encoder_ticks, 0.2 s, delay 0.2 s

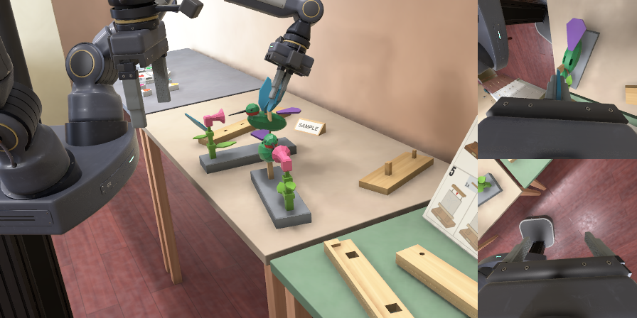R joints -10 6 -16 91 -18 82 -4, 406 -331 400, 0 0 -100, 0 -100 0, 110. L joints -2 52 -19 59 16 95 -75, 528 207 246, -39 -41 -82, 79 31 -53, 4. Torso joints 581. Base. Camera 696 -1085 633, -19 90 -39, 98 17 -10
1934,2117,1863,3081,1838,2976,2006,110,2021,2638,1831,2720,2229,3127,1192,4,581,0,0,2048

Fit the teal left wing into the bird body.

1935,2117,1863,3082,1838,2976,2006,110,2027,2671,1840,2735,2233,3076,1188,0,581,0,0,2048
